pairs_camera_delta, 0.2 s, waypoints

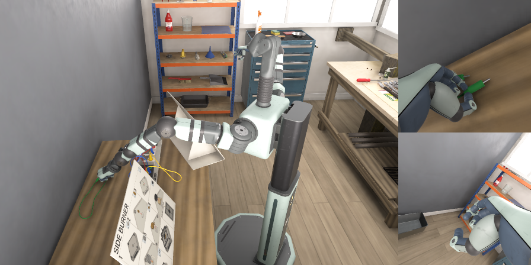R 263 -507 1965, -40 78 48, -56 -62 55, 11, tips 15 23 91, 15 56 92, 5 37 62, -9 33 55. L -465 229 1443, -8 60 80, 97 -15 21, 0, tips 14 -29 90, 15 -47 92, 5 -36 63, -9 -34 56. Base. Camera 1839, -1 -84 -55

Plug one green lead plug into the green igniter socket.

R: position x=-1 y=+0 z=+0 grip=-1 thumb thumb_x=+0 thumb_y=+0 thumb_z=+0 index index_x=+0 index_y=+0 index_z=+0 middle middle_x=+0 middle_y=+0 middle_z=+0 ring ring_x=+0 ring_y=+0 ring_z=+0 | L: position x=+0 y=-15 z=-9 rotation rx=-0.1 ry=+0.1 rz=-0.1 thumb thumb_x=+1 thumb_y=-4 thumb_z=-2 index index_x=+1 index_y=+4 index_z=-3 middle middle_x=+0 middle_y=+0 middle_z=-1 ring ring_x=+0 ring_y=+0 ring_z=-1 | base forward=+0 left=+0 turn_left=+0.0
